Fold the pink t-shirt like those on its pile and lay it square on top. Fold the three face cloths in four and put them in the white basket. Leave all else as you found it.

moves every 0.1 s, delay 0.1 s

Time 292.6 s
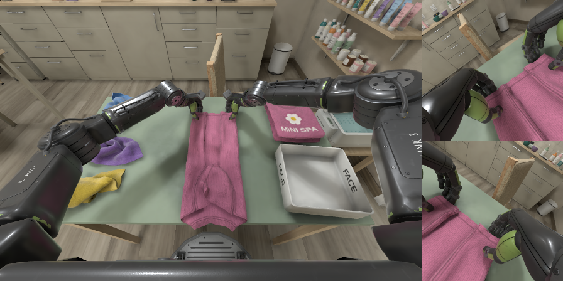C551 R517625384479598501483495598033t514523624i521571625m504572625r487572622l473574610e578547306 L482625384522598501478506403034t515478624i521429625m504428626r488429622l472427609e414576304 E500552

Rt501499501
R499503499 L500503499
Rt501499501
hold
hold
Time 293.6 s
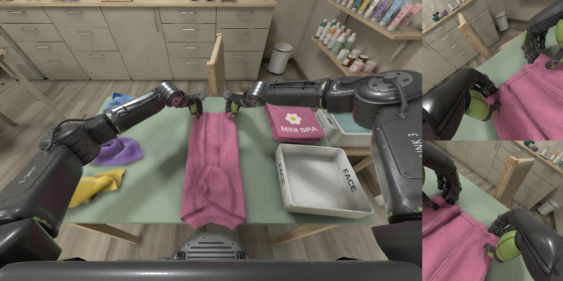C551 R517625383479598501483495598026t515528623i521568625m504570625r487566622l473568610e578548307 L483626384522598501478506403021t516469623i521434624m504432625r488433622l472431609e414577304 E500552

R501502497t503529489i500484495m501491497r500499500l500499500 L500501497t501484493m500508498r500504500l500505500
R501502496t502523490i500487496m500492498r500497500l500497500 L500502496t501488495i500510497m500506499r500505500l500505500
R501503496t501514494i499490497m500493499r500495500l500496500 L499502496t501490496r500506500l500504500
R501503496t501514493l500496500 L499503496t501487495i500512496m501506499r500505500l500503500
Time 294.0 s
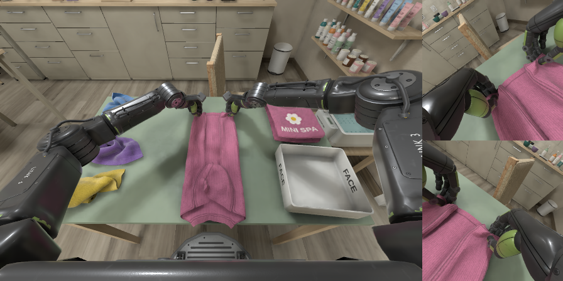C551 R517626383479598502482494598001t517545619i521560623m505563623r487566622l472567610e579547306 L483626383522598501477506403000t517454619i520440623m504439623r488436622l472436609e414577303 E500552

R501503495t502515493i499487496m500494499r500494500l500496500 L499503496t501488495i500512496r500505500l500503500
Rt502516492m500494498 L499503496t501485493i499514495m501507498l500503500
R501504495t502517492i500486495m500493498r500495500l500497500 L499504496i499515495r500504500l500503500
R501504495t502518492i500485495m500493498 L499504495t501483492m500507498
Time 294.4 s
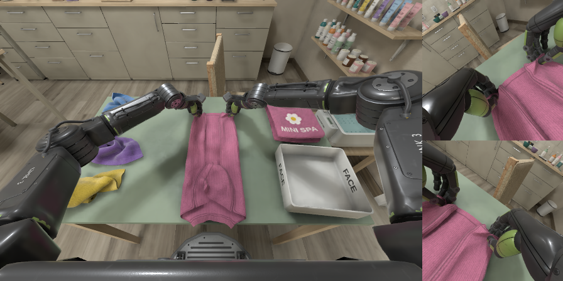C551 R517625382479598502482494598000t517545619i521560624m504561623r487562622l472562610e580547306 L483626383522598502477507403000t517454619i521440624m505441624r488441622l472440609e413577303 E500552

R501504495r500496499 L499504495i500516494m500507497
R501504495t502518491m500493498l500498500 L498504495t502482491m500508497r500503500l500501500
R501504495t502519490i498483494m500492497r500496500 Lt502482491i499517494r500503500l500502500
Rl500498500 L499504496m500508497r500503500
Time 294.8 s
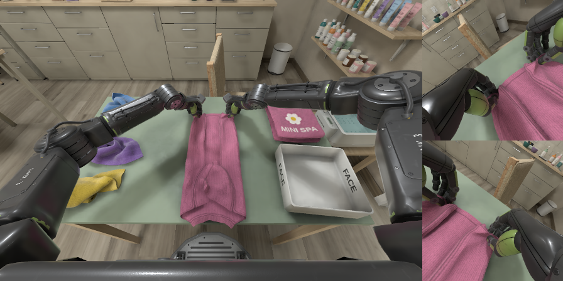C551 R517626381479598502482494598000t517546620i522560625m504560624r487559621l472560610e580547306 L482626382522598502477507403000t518453620i521440625m504441624r488442622l472442609e412577303 E500552

R501504496t502520490r500497500 Lt501481491i499518494m500508497r500503500
Ri499482493m501492497l500499500 Lt502481490i500518493
Lt502480490i500519493m501509497r500503500l500501500
Ri500482493r500497500l500499500
Rt503521489m501491497 Lt501479489r500503500l500502500
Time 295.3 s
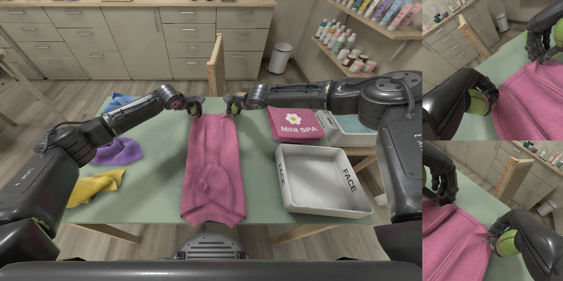C551 R517626381479598502482494598000t516546620i520560625m504560624r487557622l472558610e581547306 L482626382522598502477507403000t518454620i522440625m504442625r488444622l472444609e412577303 E500552

Li498519492m500509496
Lt501478489r500503500
Ri499481493l500499500
R501502496 L499502497i496520492
R501498495 L499498495498499500500m501509496l500501500
R501493494t502522489r500498500 L499493494
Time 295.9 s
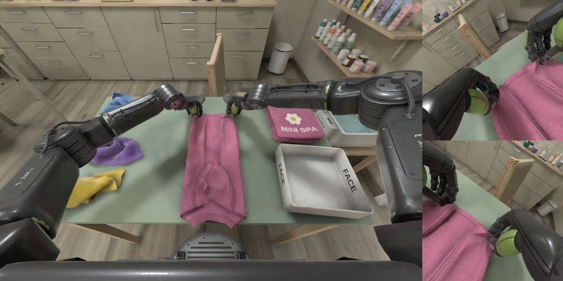C551 R518625381479598502482494598000t517545621i520560625m505559625r487555622l472556610e581547305 L482626381522598502477507403000t518453621i523440626m504444625r487447622l472446609e412577303 E500552

R500488494m500491496 L500488494t502478488
R500485494499500501500t502516493i500485494m500493497l500499500 L500485495499500500500t501484492i499517493m500507497r500501500
R500485495t500509497i500489496m500495498 L499485495t500492497i500513496m500504498
R500486495t500506498i500490497m500495499 L500486495t500494498i500512496
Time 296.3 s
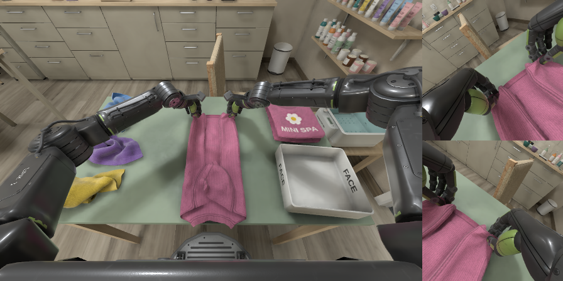C551 R518622378478598501483495598000t516545621i520560626m504559625r487553622l472556610e583544304 L482622379521598500478505403000t517453621i520440626m504444625r487449622l472447609e410576302 E500552

R500488495 L500488495499500500500
R500491496m500495498 L500491496
Rt500508497i500490497 L500495498m500504499
Rm500495498
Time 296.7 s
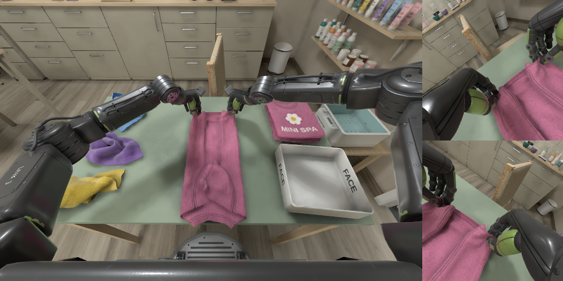C551 R518617377478598501483495598000t516544622i520560626m504559626r487553622l472555610e585542303 L482617377521598499478504403000t517455622i521441626m504444625r488449622l472447609e409574302 E500552

hold
Rr500499500 L500499499
R499502498l500499500 L500501498
R499506497 L500506497501500500500
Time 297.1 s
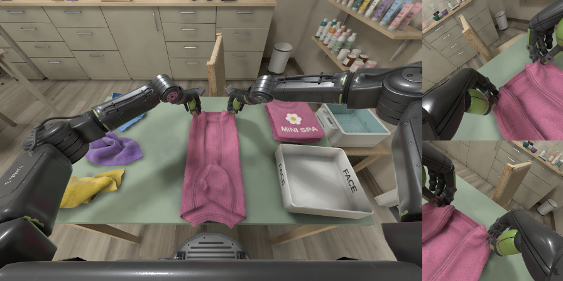C551 R518617377478598501483496598000t516544622i521559626m504559626r487553622l472555610e585542303 L482617377521598499478503403000t516456622i521442626m503445625r488449622l472447609e409574302 E500552

R500509495 L500510495
R500511493e499504501 L500510493501500499500
R499509491 L500508491
R499505488501500499500 L499505489501500500500
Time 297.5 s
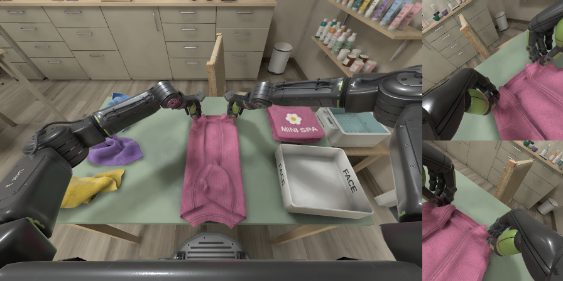C551 R518621375478598501483495598000t516544622i521559626m504559626r487552622l472554610e585543303 L482621376522598500478505403000t516456622i521442626m503445625r488449622l472447609e408576301 E500552

R500502487 L499502487
R500501485500500500500 L500501485
R500501484 L500501485
R500500485 L500500486
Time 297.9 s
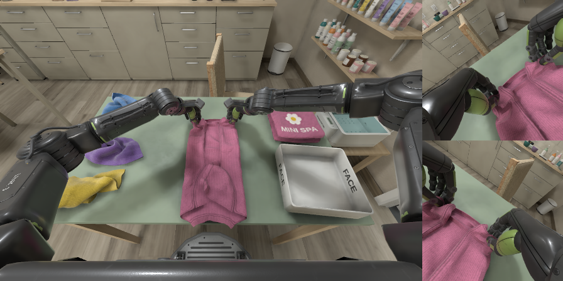C551 R517623369479598501483495598000t516544622i521559626m504559626r487552622l472554610e587545302 L482623370522598501478506403000t516456622i521442626m503445625r488449622l472447609e405578299 E500552

R499499489 L500499489
hold
hold
hold
